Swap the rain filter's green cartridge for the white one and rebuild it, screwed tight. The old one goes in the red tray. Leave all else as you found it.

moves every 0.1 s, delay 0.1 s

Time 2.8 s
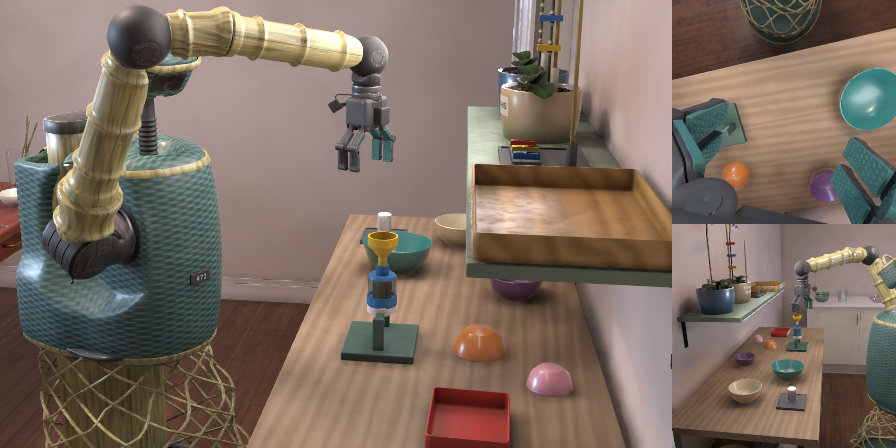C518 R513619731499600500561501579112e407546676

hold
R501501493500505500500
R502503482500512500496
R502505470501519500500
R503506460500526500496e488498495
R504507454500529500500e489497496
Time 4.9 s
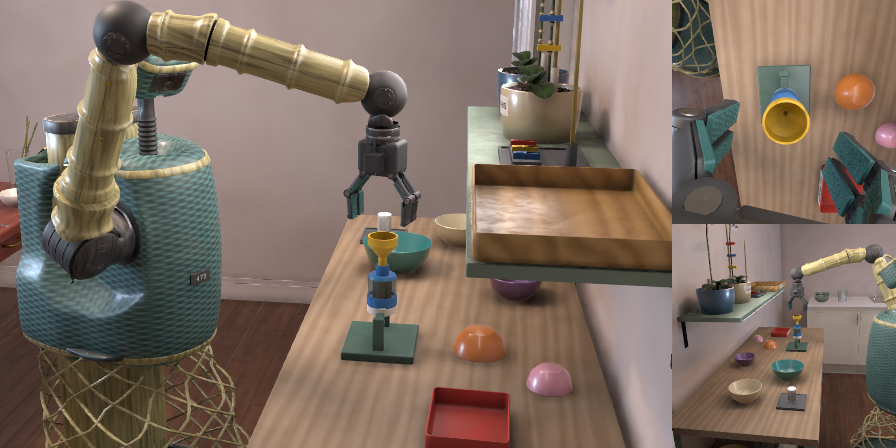C518 R518629669500600500588500453097e401544675

R501508502
R501516503500500500486
R502522503e506504496
R501524503500500500475e506504495
R501520501
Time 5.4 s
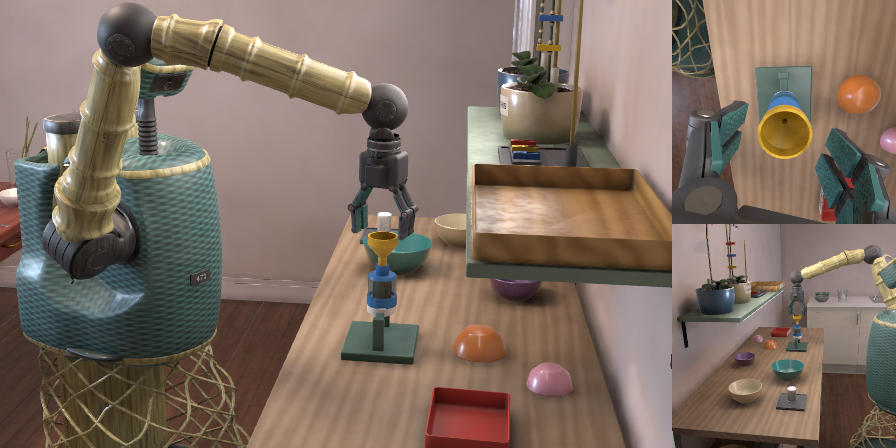C518 R518638670500600500588500453072e403545674

R500513501
R500508501
R500505500
hold
hold
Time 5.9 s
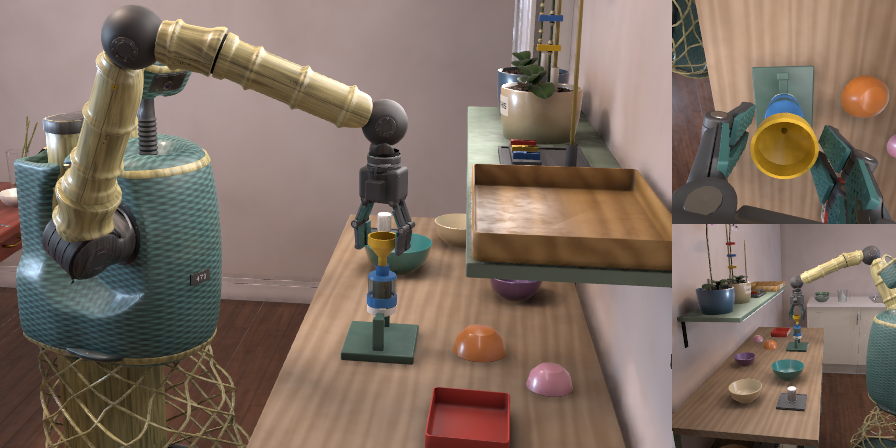C518 R518642670500600500588500453071e405545674

R500500501500500500482
hold
hold
hold
hold
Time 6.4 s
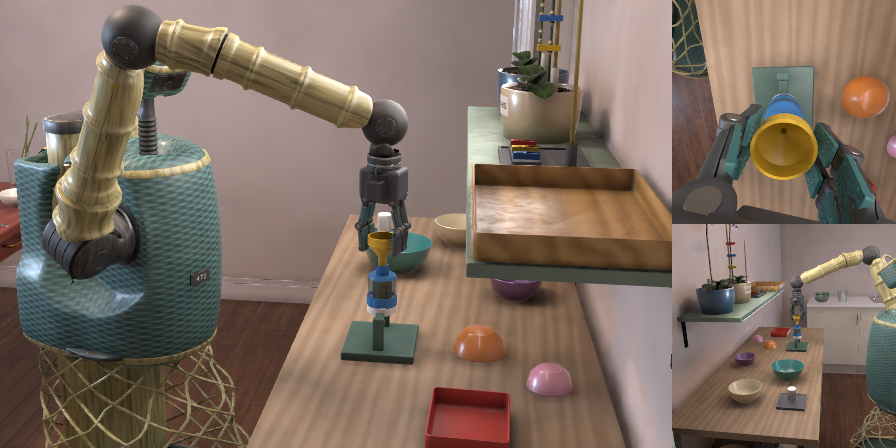C518 R519642670500600500588500453055e405545674

hold
R500488500
R500476500
R498466498e489496501
R496465492e488497497
R491481477e487499490
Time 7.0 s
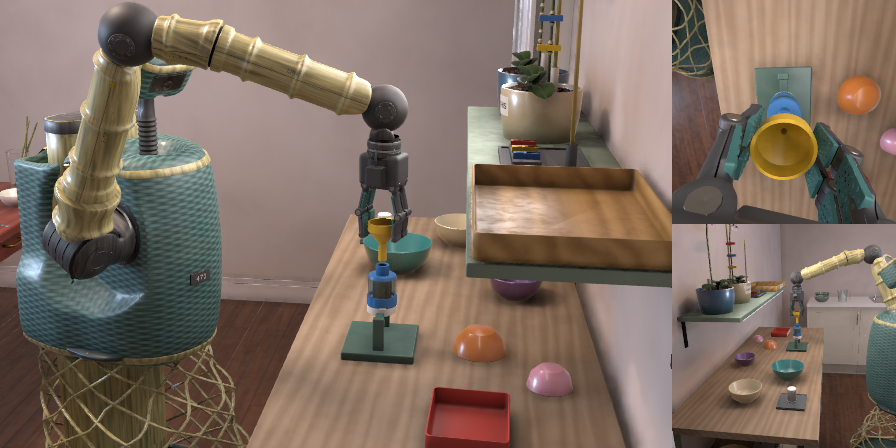C518 R518631669500600500588500453055e401544675

R485502465e486503482
R483520461e488506478
R484531462e491508477
R485536465e494509477
R486538468e495510478
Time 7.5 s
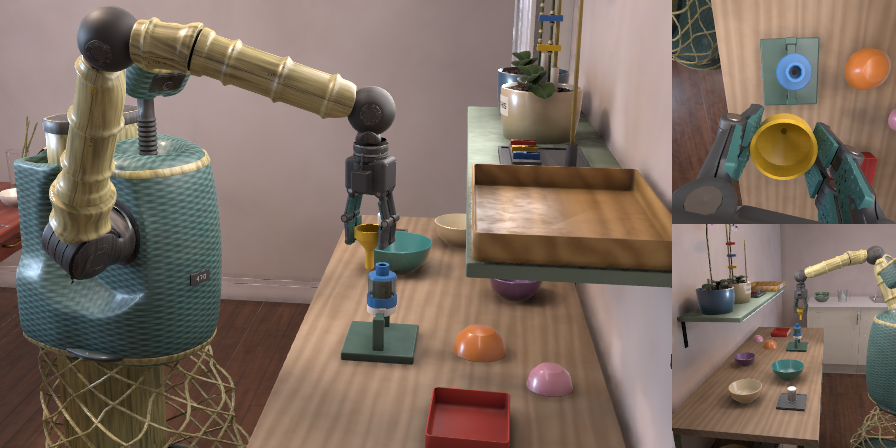C518 R511636653500600500588500453055e396546666

R487540470e498511480
R489544474e502512481
R492547480e506512483
R494548486e509512486
R496546491e512512489
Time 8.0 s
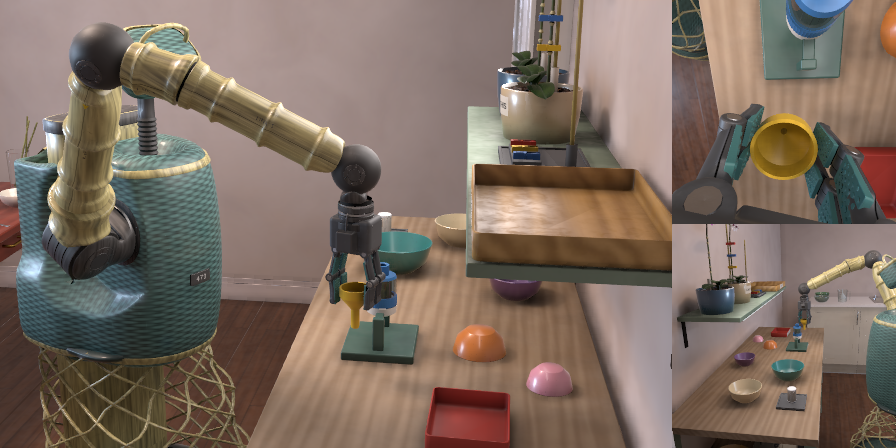C518 R504662637500600501588501453055e397554653

R498543495e513511491
R499532498e511508494
R499521501e508506497
R500510501e504503499
R500504500
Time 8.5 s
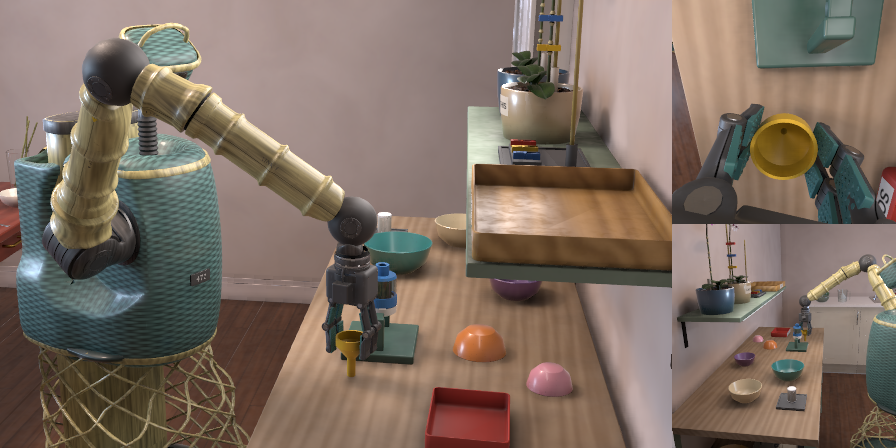C518 R503680635500600500588501453055e402558650

R500502500
hold
hold
R500501500500500500519
hold
hold
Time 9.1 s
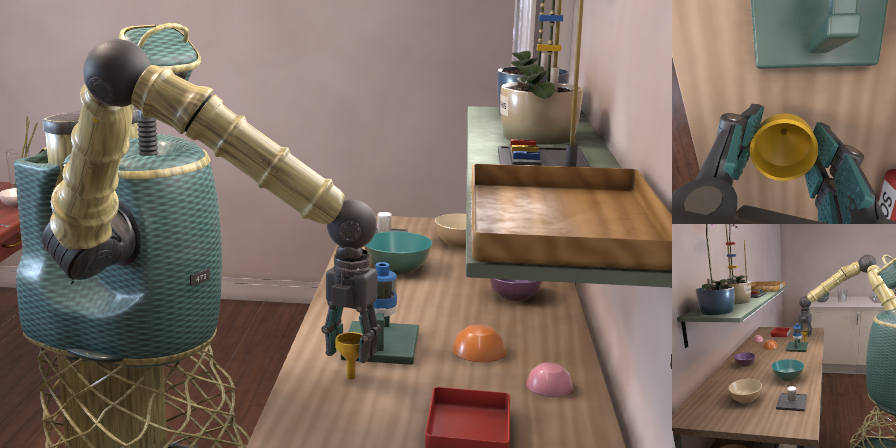C518 R502680635500600500588500453055e402558650

hold
hold
R500494501
R500487500
R500478500
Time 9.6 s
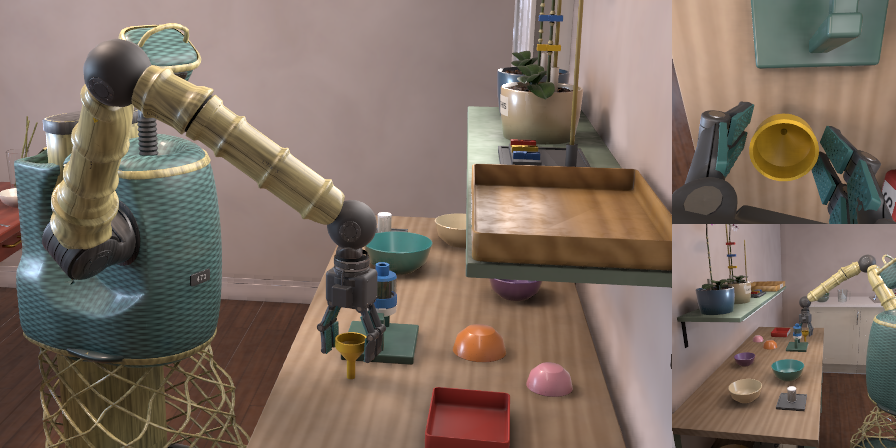C518 R503680635500600500588500453074e402558650

R501471501e489492504
R502462505e487490506
R504456510500500500504e488488511
R508455521e493487517
R513460531500500500505e501488521
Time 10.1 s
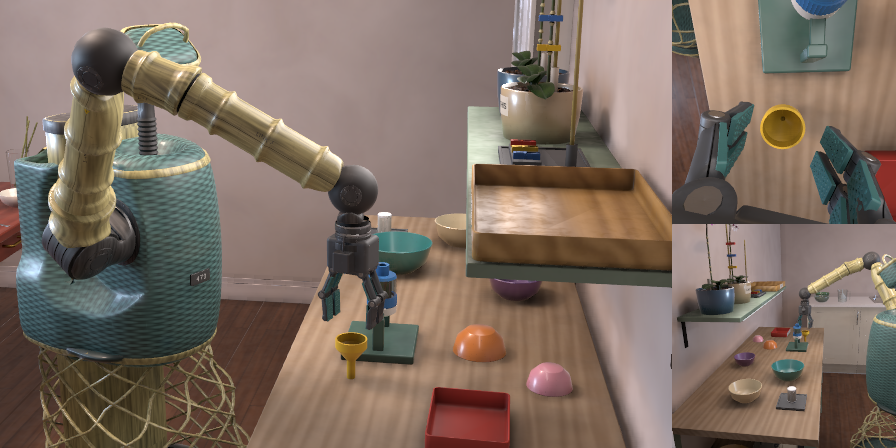C518 R503663637500600500588500453076e396553654

R518471540e509489524
R520481545500500500503e514491525
R520485547e516493525
R519487547e516494524
R516490537e513496519
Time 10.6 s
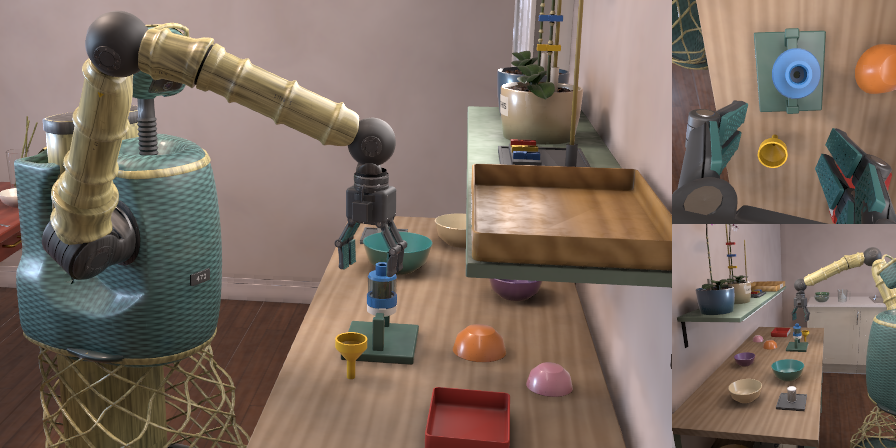C518 R513647658500600500588500453084e401547667

R512493526
R506497513
hold
R499500500
hold
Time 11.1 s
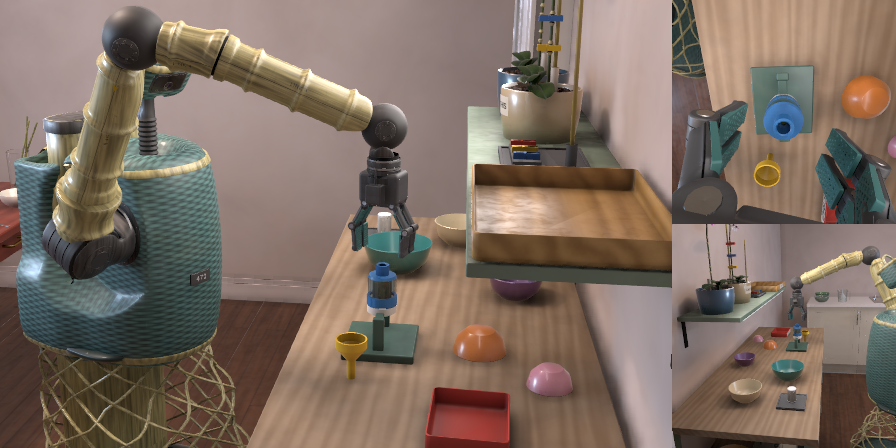C518 R519644670500600500588500453084e405546674

R500502500
R500510500
R500520500500500501494
R500529500e510506495
R500533500500500500489e510508493
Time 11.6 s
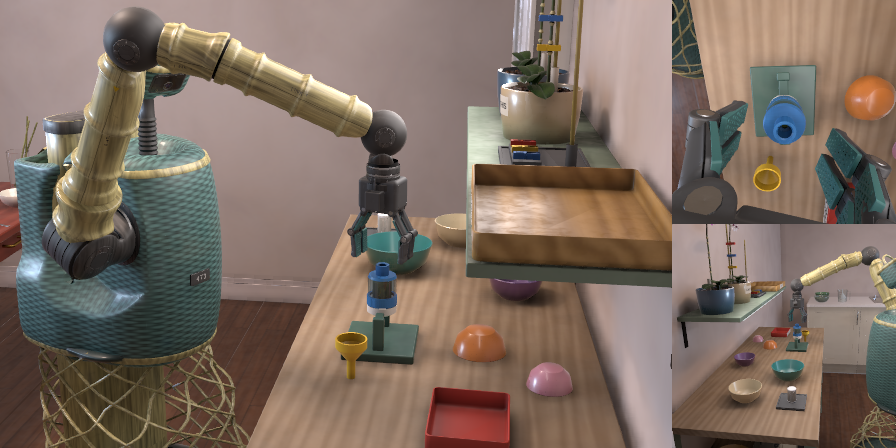C518 R518650670499600500588500453081e408547673

R500531500e510507495
R500526501
R500516501
R500508500
hold
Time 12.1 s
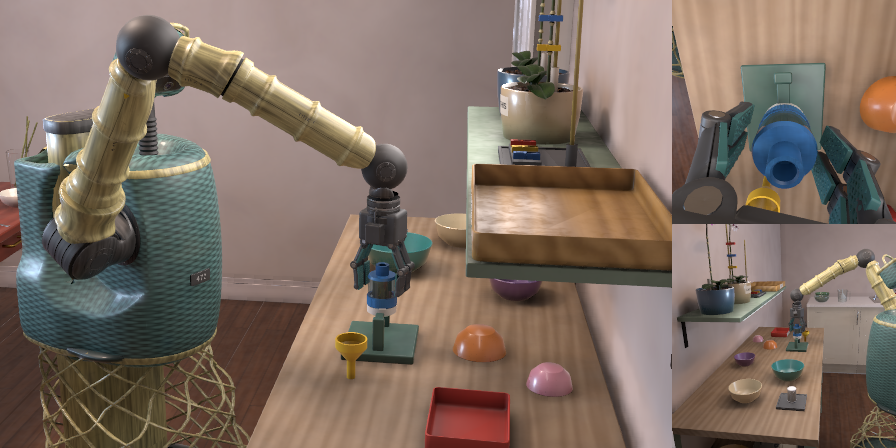C518 R518664670499600500588500453073e412550671

hold
R500499500500500500471
hold
R500500500
hold
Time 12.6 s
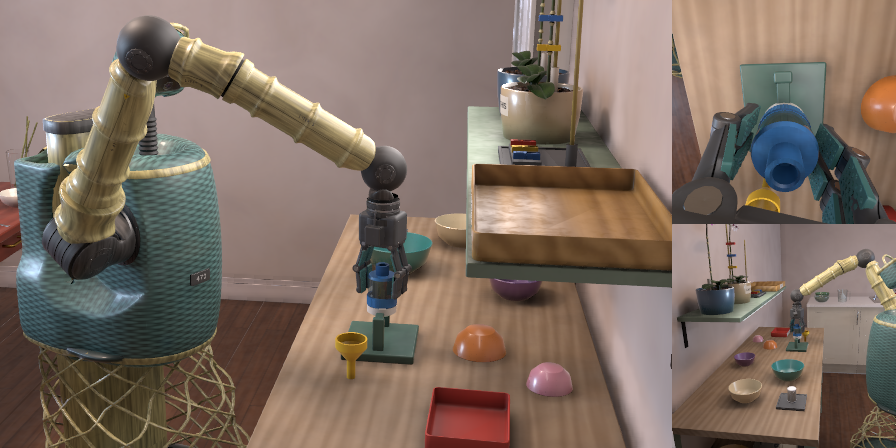C518 R518664670500600500588500453054e412550671

R500501501500496500500
R500500501500477500500e496508480
R500500500500457500500
R499500500500447500500e493520459
R499500500500445500500
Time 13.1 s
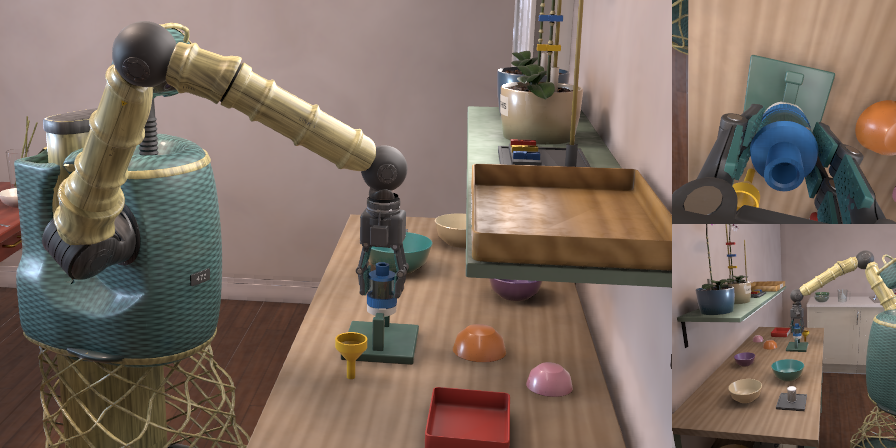C518 R518664670500600500599500484053e411553664

R499500500501445500500e495524459
R499500500501446500500e496526461
R499500500500446500500e497527464
R499500500500446500500
R499500500500446500500e499526470
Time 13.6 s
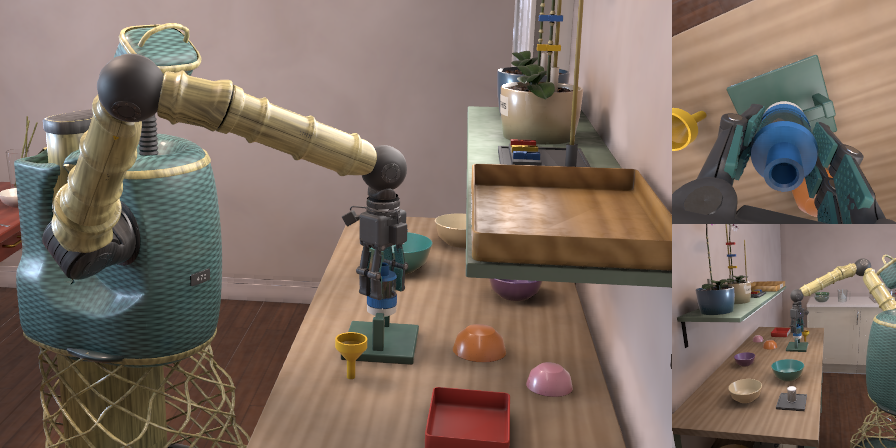C518 R519664670500600499564501577053e408566644

R499500499500446500500
R499500499500446500500e500526475
R499500499500446500500
R499500499500445500500e501525479
R499500499499446500500
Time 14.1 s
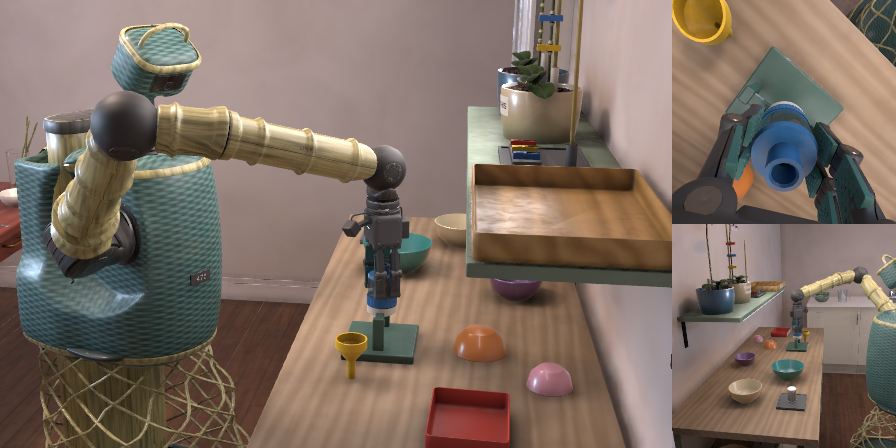C518 R519664670500600500458500591053e408582628

R499500499499446500500e502525482
R499500498499446500500
R499500498499446500500e502522486
R499500498499445499500
R499500498500445499500e501520488
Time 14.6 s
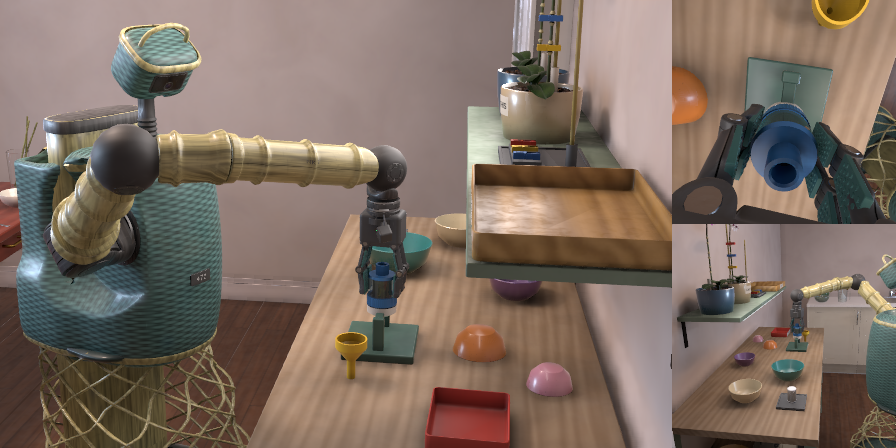C518 R519664670500600500402500521053e409592621

R499500498499446499500e502521488
R499500498499447499500
R499500498500448499500e501519490
R499500498500448499500
R499500498500448499500e501519491
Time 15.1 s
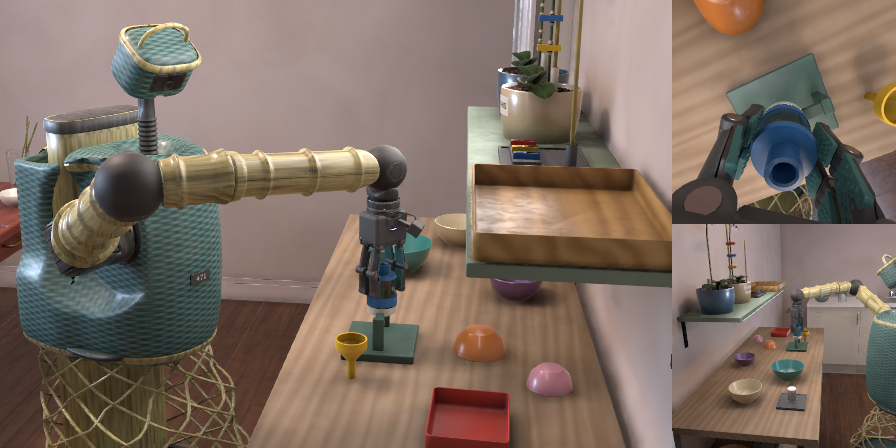C518 R519664670500600500430500429053e411602616

R499500498500449499500
R499500498500449500500e502518493
R499500498500464500500
R499500498500484500500
hold
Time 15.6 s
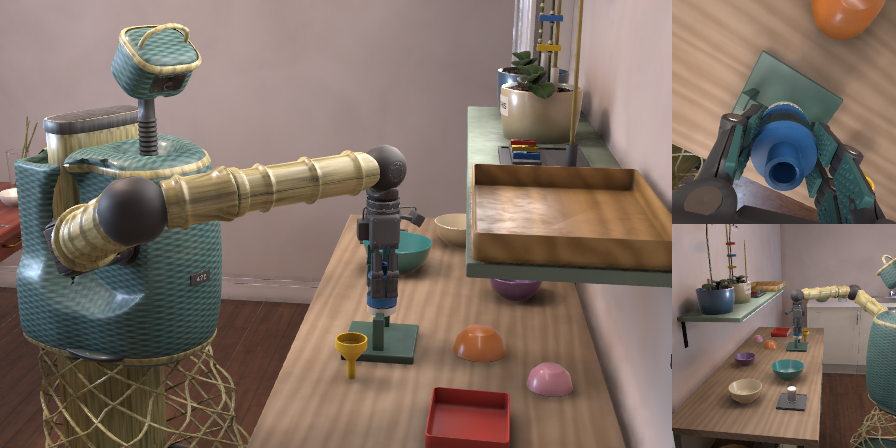C518 R519664671500600500511500401053e413610613

hold
R499500498500500500515
hold
hold
hold
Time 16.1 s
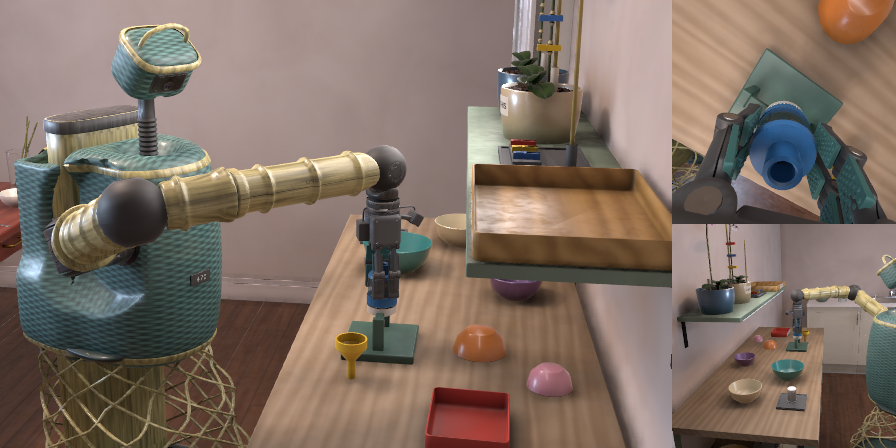C518 R518664670500600500514500401069e412610613

R500499501500506500500
R500500500500526500500e499493502
R500500500500544500500
R500499501500550500500e497485506
R500499501500551500500
